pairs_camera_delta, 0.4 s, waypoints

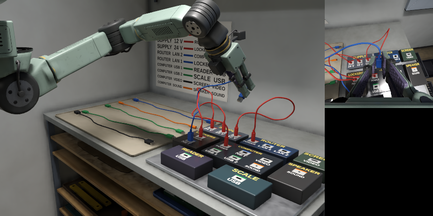R 226 -59 837, 55 62 56, 55 23 -80, 14. Base. Camera 1207, -1 -96 -28

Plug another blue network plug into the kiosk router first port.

position x=+56 y=+84 z=+0 rotation rx=+16.5 ry=-1.7 rz=-22.9 grip=-5
